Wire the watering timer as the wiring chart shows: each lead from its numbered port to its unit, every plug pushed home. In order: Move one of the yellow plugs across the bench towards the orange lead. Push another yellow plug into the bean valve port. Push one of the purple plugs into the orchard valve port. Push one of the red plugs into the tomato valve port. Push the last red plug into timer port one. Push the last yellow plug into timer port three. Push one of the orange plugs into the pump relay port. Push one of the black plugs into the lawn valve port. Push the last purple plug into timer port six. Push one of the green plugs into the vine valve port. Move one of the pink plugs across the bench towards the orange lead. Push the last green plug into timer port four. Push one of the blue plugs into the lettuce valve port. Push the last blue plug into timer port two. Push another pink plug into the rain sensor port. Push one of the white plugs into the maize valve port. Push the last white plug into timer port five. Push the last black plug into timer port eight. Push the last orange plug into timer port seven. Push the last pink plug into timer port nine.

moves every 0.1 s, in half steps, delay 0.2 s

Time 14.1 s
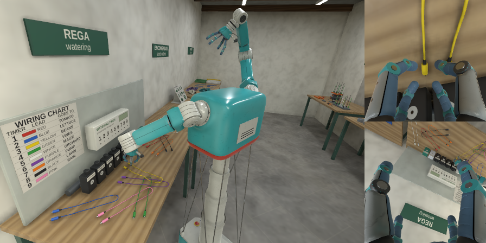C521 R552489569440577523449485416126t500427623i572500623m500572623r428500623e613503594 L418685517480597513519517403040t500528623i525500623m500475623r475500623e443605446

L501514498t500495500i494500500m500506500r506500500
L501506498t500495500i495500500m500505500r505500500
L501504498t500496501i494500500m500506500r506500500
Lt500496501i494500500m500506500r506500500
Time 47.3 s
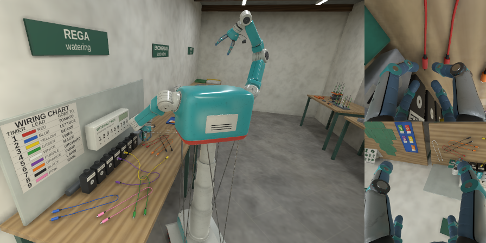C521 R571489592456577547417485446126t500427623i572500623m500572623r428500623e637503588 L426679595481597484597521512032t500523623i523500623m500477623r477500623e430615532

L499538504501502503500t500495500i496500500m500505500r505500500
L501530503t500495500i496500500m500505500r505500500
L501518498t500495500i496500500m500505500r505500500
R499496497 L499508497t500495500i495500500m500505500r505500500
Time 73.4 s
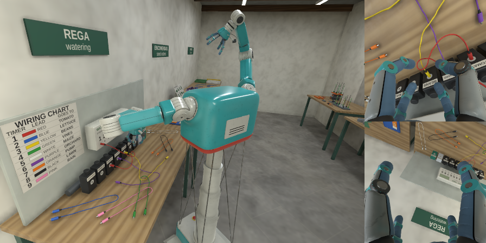C521 R552489582443577529440485422126t500427623i572500623m500572623r428500623e616503600 L434649520492599511484510402049t500531623i531500623m500469623r469500623e425586443

L562552533504554498500
L563550534506556499500
L565550536506556499500
L565546536506554502500
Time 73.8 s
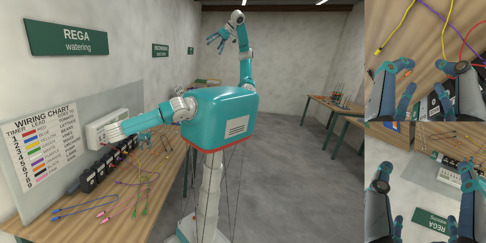C521 R552489582443577529440485422126t500427623i572500623m500572623r428500623e616503600 L445659526498599515450513414049t500531623i531500623m500469623r469500623e426596450

L567544537508552503500
L573540538509550501500
L574534537507546500500
L571528534506540502500
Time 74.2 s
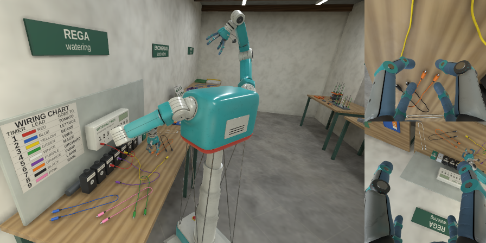C521 R552489582443577529440485422126t500427623i572500623m500572623r428500623e616503600 L462671536506598520418516444049t500531623i531500623m500469623r469500623e430605460

L564524530506530502500
L554522523504520501500
L538522515
L522516510
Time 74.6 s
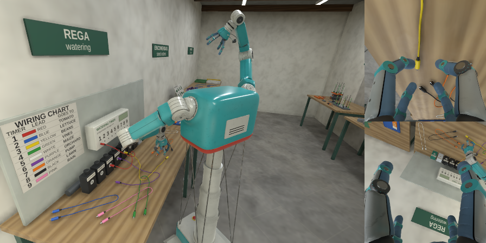C521 R552489582443577529440485422126t500427623i572500623m500572623r428500623e616503600 L474676542509597522409517462049t500531623i531500623m500469623r469500623e434611469

L509508504500500500500
hold
L501496498
hold
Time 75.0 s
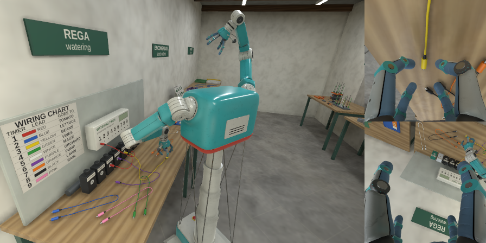C521 R552489582443577529440485422126t500427623i572500623m500572623r428500623e616503600 L477679543509597522409517463049t500531623i531500623m500469623r469500623e436614471

L501506498500504500500t500494500i495500500m500505500r505500500
L499526497502510501500
L501538496502514501500t500494500i495500500m500506500r506500500
L501538496500512500500t500494500i495500500m500506500r506500500
L499530497500508500500t500494500i495500500m500506500r506500500
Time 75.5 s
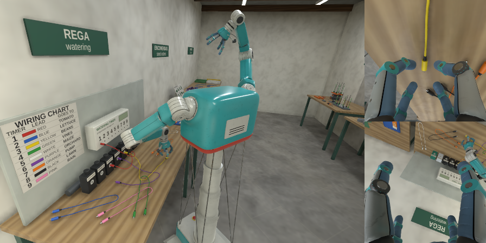C521 R552489582443577529440485422126t500427623i572500623m500572623r428500623e616503600 L477684543510597522407517469039t500525623i527500623m500473623r473500623e437615471

L499520497t500494500i495500500m500506500r506500500
L501510498t500494500i495500500m500506500r506500500
L503504499t500494500i495500500m500506500r506500500
L500502500t500494500i495500500m500506500r506500500
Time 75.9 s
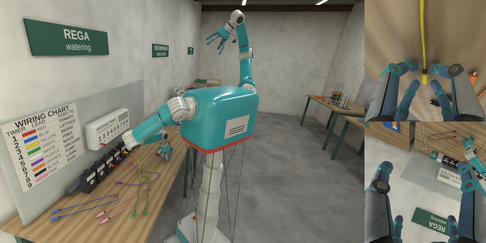C521 R552489582443577529440485422126t500427623i572500623m500572623r428500623e616503600 L476689542511597521406517472027t500519624i522500623m500479624r479500624e438616471

L500502500t500495500i495500500m500506500r506500500
L500504500t500495500i495500500m500506499r506500499
Lt500495500i496500500m500502499
L501504498t500501500i496500500r501500499
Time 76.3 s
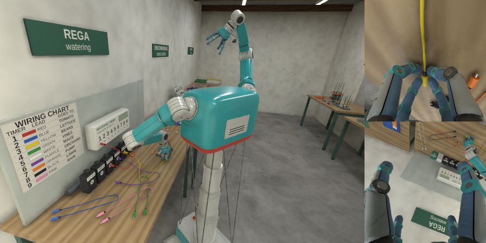C521 R552489582443577529440485422126t500427623i572500623m500572623r428500623e616503600 L477690543511597521405517472013t500512623i516500623m500485624r485500624e439616471

Lt500499500i499500500m500503499r502500499
L501504498t500494497i492500496m500512495r511500495
Lt500493497i491500496
Li492500496
Lt500493496i491500495m500513494r512500494
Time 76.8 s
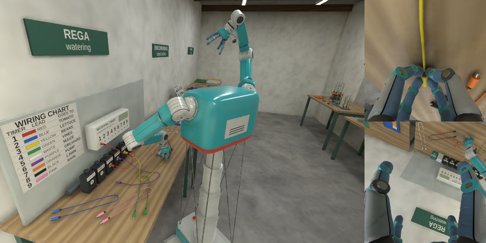C521 R552489582443577529440485422126t500427623i572500623m500572623r428500623e616503600 L477690543511597522405517472010t500508623i512500622m500485624r487500623e439617471

hold
Lt500492495i489500494m500515492r514500492
Lt500491495i488500494m500516492r516500492
Lt500490495i487500493m500518491r517500491
Lt500489494i486500492m500519490r518500490
Li485500491m500520489r519500489
Lt500488493i483500490m500521488r520500488
L501500498t500487492i482500490m500523487r522500487
Li481500489m500524486r523500486
Lt500486491i481500488m500525485r524500485
Lt500485491i480500487m500526484r525500484
Lt500484490i479500486m500527483r526500483
Lt500484489i478500485m500528481r527500482
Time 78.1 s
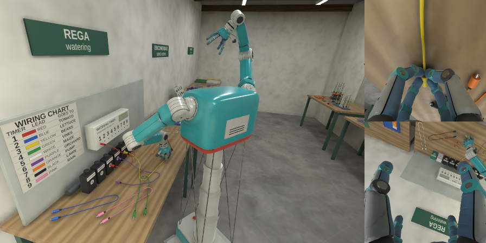C521 R552489582443577529440485422126t500427623i572500623m500572623r428500623e616503600 L477690543511597522406517472009t500507622i511500622m500486624r487500623e439617471

Lt500483489i477500484m500529480r528500481
Lt500482488i476500483m500530479r529500479
Lt500482487i475500482m500531478r530500478
L499492497t500481487i474500481m500532477r531500477
L495474497t500481486i474500480m500533475r532500476
L482452495t500483488i476500483m500531477r530500478
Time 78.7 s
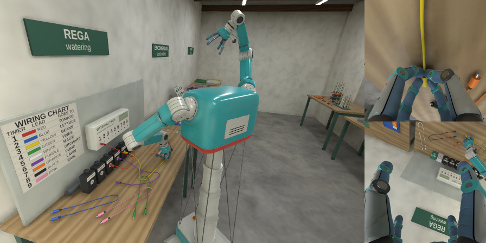C521 R552489582443577529440485422126t500427623i572500623m500572623r428500623e616503600 L477690542511597521406517472007t500506621i509500621m500486624r487500623e438616471

L464434489t500488492i481500488m500527483r525500483
L444428480500494500500
L425428475497482501500i481500487
L420432472494468498500
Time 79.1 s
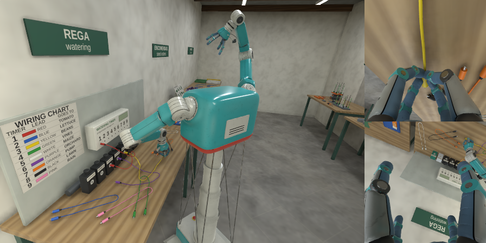C521 R552489582443577529440485422126t500427623i572500623m500572623r428500623e616503600 L471680541511597521406517471006t500505621i509500621m500486624r487500624e432609467

L428438474491456499500
L437442476491446499500
L442446476491440499500
L444450475493438500500
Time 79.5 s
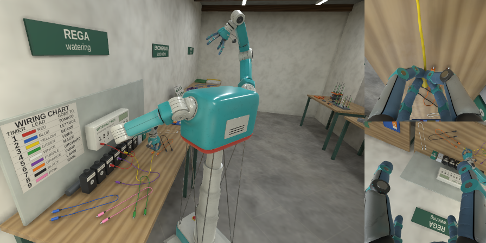C521 R552489582443577529440485422126t500427623i572500623m500572623r428500623e616503600 L454665535505598519420515442006t500505621i509500621m500486624r487500624e427598458

L448450478494436501500
L449450479496436502500
L449452479496436502500
L449452479498434503500
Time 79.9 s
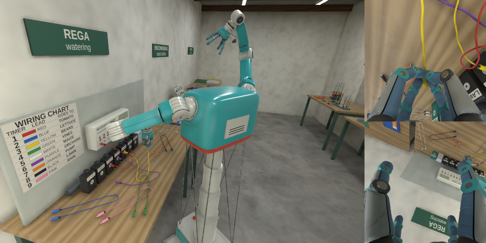C521 R552489582443577529440485422126t500427623i572500623m500572623r428500623e616503600 L443656530497599515450512414006t500505621i509500621m500486624r487500624e425592453

L449452479499434504500
L448454478501436506500
L446456477501436506500
L442456476504436505500
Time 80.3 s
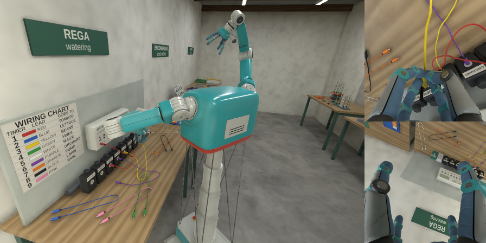C521 R552489582443577529440485422126t500427623i572500623m500572623r428500623e616503600 L432646525487599511496510401006t500505621i509500621m500486624r487500624e424587449

L436460477506438506500
L426470478506448506500
L412486478504464505500
L407500485502480504500
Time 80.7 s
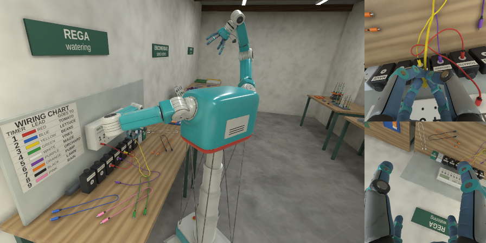C521 R552489582443577529440485422126t500427623i572500623m500572623r428500623e616503600 L416637520478597506544515411006t500505621i509500621m500486624r487500624e423582445

L417514496
L433520504
L452518507
L471510505
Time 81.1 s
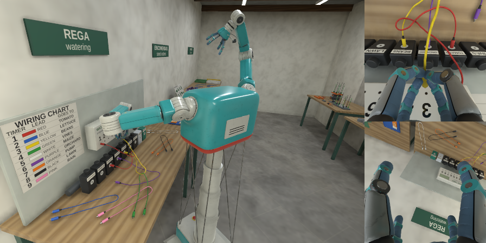C521 R552489582443577529440485422126t500427623i572500623m500572623r428500623e616503600 L400639518477597505551517416006t500505621i509500621m500486624r487500624e423582445

L487504501
hold
hold
L493492500499500497500
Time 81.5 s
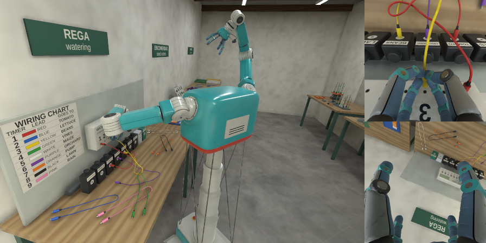C521 R552489582443577529440485422126t500427623i572500623m500572623r428500623e616503600 L394642519476597505551517416006t500505621i509500621m500486624r487500624e423584447

L483490503498500492500
L482492505
L486494503
L490496501
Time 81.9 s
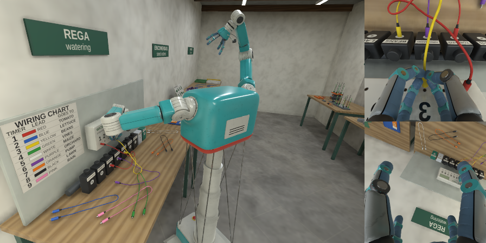C521 R552489582443577529440485422126t500427623i572500623m500572623r428500623e616503600 L392641519480598504552514416006t500505621i509500621m500486624r487500624e423583449

L487496501t500486490i478500484m500529479r528500480
L483496503502500504500t500484488i475500481m500532476r531500477
L482498502501500506500t500482486i473500478m500535473r533500473
L481496504
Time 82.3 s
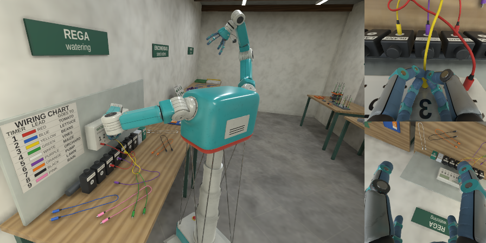C521 R552489582443577529440485422126t500427623i572500623m500572623r428500623e616503600 L390641520480598504551514415006t500505621i510500621m500486624r488500623e422584450

L478496505
hold
L483496503
L489496502
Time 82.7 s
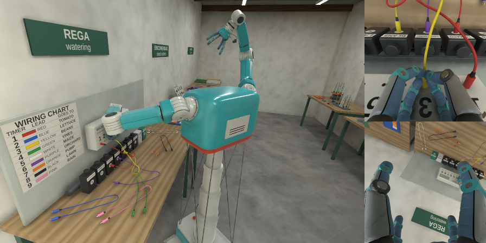C521 R553489581443577529440485422126t500427623i572500623m500572623r428500623e616503600 L389641520479598504551514415006t500505621i510500621m500486624r488500623e422584450

L496496499
L500496500
hold
L501496498
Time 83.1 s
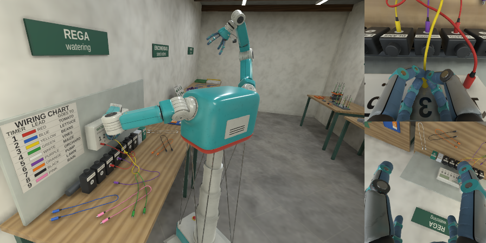C521 R552489582443577529440485422126t500427623i572500623m500572623r428500623e616503600 L389641520479598504551515415006t500505621i509500621m500486624r488500623e422584450

hold
hold
Lt500485489i477500482m500531477r529500478
L500496500t500501497i493500493m500514489r512500490
